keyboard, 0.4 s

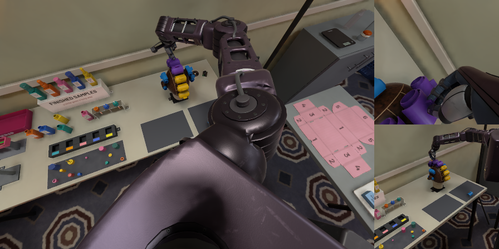R -77 504 611, 30 95 -4, -39 17 91, 0, tips 11 32 104, 19 45 105, 5 45 105, -8 36 47, -18 35 43. Base. Head -51 66. Camera 1551, 0 91 41, 100 0 0

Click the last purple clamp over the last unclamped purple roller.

> a3 r17 w6 i1 x1
